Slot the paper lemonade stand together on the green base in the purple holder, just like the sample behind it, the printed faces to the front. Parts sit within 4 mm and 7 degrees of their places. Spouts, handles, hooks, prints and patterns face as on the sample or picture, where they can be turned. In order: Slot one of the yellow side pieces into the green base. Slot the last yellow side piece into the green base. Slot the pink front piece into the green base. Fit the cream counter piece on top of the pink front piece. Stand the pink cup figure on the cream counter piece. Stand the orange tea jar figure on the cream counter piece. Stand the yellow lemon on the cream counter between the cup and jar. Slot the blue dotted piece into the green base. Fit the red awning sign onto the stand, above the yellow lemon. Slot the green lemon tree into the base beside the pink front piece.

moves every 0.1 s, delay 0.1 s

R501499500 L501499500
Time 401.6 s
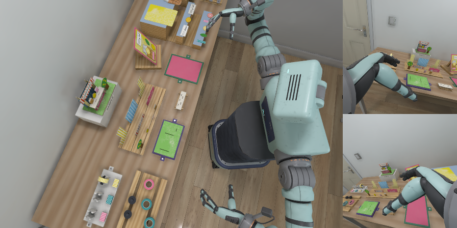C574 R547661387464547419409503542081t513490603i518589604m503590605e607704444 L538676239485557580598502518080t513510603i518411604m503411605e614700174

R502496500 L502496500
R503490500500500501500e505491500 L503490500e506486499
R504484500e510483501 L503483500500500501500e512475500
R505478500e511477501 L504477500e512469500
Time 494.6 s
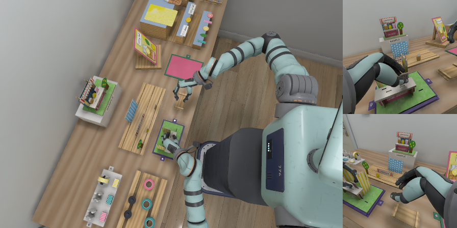C574 R510709335481577439405500530021t513523604i518556605m503556605e607680390 L499721295509578562596511473013t512473605i517447606m503447605e531701188

hold
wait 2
R496501501500500499500t500501500i500499500m500499500 L500492496i500501500
R489505503t500504500i500498500 L499485493
R478511505501500497500t500501500i500499500m500498500 L496475485500500499500t501500500
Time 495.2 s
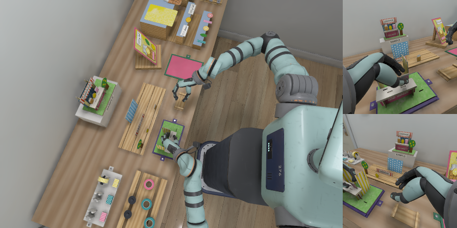C574 R509710336481577439404500530020t513523604i518556605m503556605e606680390 L499719294509578562596511473015t512475605i517447606m503447605e530701188

R468516507501500495500t500501500m500499500 L493468476e487478479
R461520509502500493500t500505499i500497500m500498500 L488470466500501498500
R459522511502500492500t500499500i500501500m501500500 L485476457500501497500
R461521510502501494500t500503500i500498500m500499500 L484485451500501496500
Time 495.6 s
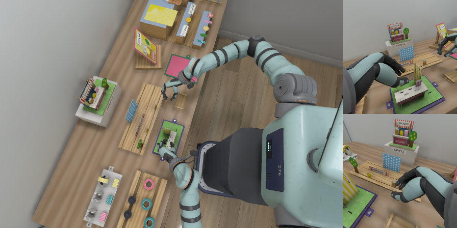C574 R496717339487579440405507529017t513525604i518555605m503554605e593683387 L496709284510578561596509472015t513475605i517447606m503447605e526692179

R466519509502501495500t500499500 L484495449501501496500
R476513507502500496500t500502500 L483502448501501496500
R486507504t500506498i500496499m500497499 L483506450500501496500
R494503502t500499500i500500501m500499500 L484507453500501497500
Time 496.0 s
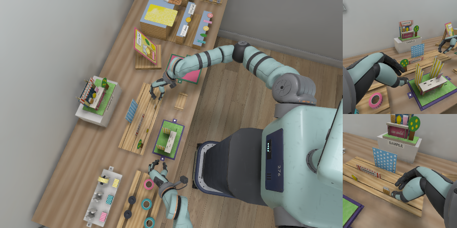C574 R481726343494580441406515529014t513527604i518553605m503554605e578686382 L488706262516577562596503471015t513475605i517447606m503447605e530681159

Ri500501501 L486506458500501498500
Rm500501501 L490503469
Rt500498501 L494501481
L498500491
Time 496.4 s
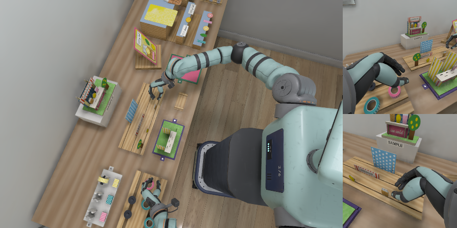C574 R480727344494581441406515530014t513527604i518553606m503553605e577686381 L482709245519576562595501470015t513475605i517447606m503447605e536672148

hold
hold
hold
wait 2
R501498500 L502499501
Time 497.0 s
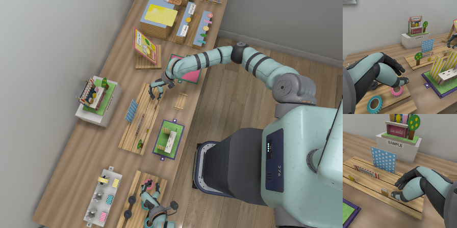C574 R480727344494581442406515530015t513526604i518553606m503553606e577687381 L481709242519576562595500470015t513475605i517447606m503447605e537671147

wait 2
R501498500 L501499500
hold
R501499499
R501503496501500501500
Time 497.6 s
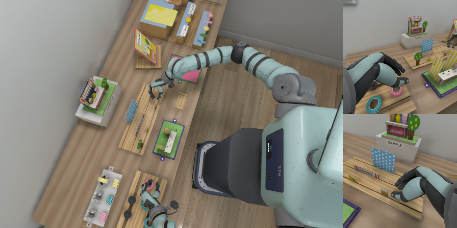C574 R480727344494581442406515530015t513526604i518553606m503553606e577686381 L481709243519576562595500470015t513475605i517447606m503447605e537671147

R501507492501500503500
R500513487501500503500
R499517484501500502500
R499515486
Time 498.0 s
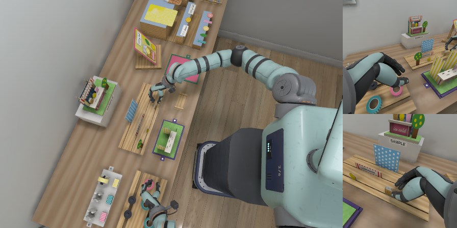C574 R479732340492582443405511530015t513526604i518553606m503553606e577690379 L481709243519576562595500470015t513475605i517447606m503447605e537671147

R500510490
R500504495
hold
R501499500
